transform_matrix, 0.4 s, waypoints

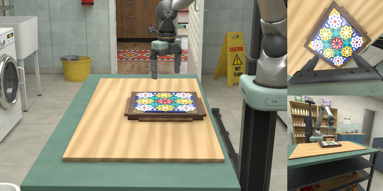R 174 -437 157, 0 0 -100, -71 71 0, 110. Camera 1588 -478 529, -95 -3 -31, -3 100 -1
matrix: -0.708 -0.706 -0.003 0.174 -0.706 0.708 -0.004 -0.437 0.005 -0.001 -1.000 0.157; gripper: 0.110

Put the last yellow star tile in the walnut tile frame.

matrix: -0.712 -0.702 0.000 0.160 -0.702 0.712 -0.002 -0.436 0.001 -0.002 -1.000 0.178
